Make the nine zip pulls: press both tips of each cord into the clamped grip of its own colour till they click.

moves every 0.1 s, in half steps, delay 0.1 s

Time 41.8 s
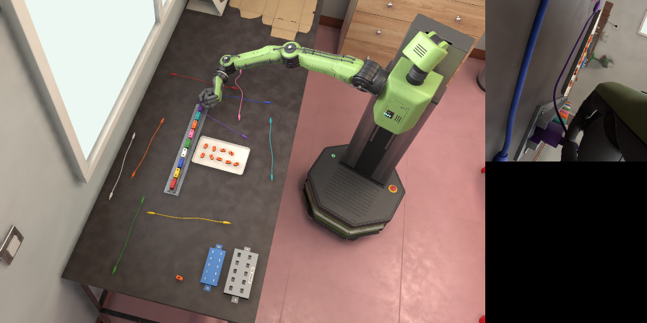C557 R483905582413528460543502410000t516541605i518558608m506546562r490544555e581866623

Rt500499500i500499500
R498496502502500502500t500498500i500501500
R498498502t499497500i499503500
Rt500496500i500503499
Rt500491500i499507499m500499503r500499503
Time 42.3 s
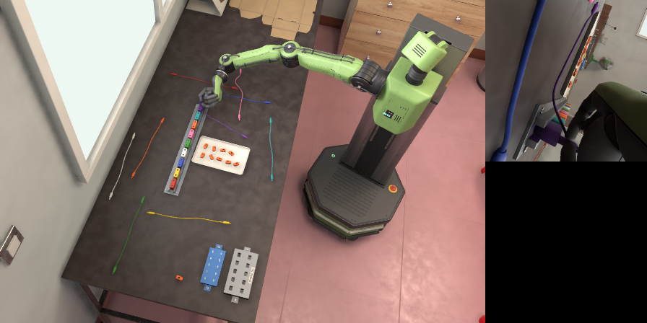C557 R483905583414528458544502410000t516539606i518560608m506546562r490544555e580865623

Ri499506499m500499506r500499505
Rt501494501r500499505
Rt501497501i500499501m500500506r500499505
Rm500500505r500499505
Ri500498500m500499505r500499504
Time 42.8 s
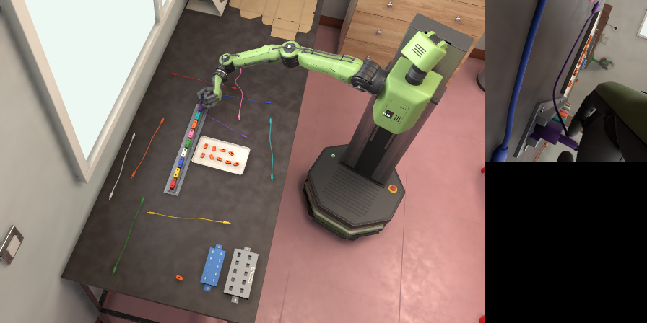C557 R483905583414528459544503410010t517530606i517567607m506544569r490542561e580865623

Rr500498503
Rr500499502
Rm500500501
hold
R506496503500496500500
R515490509500490500500
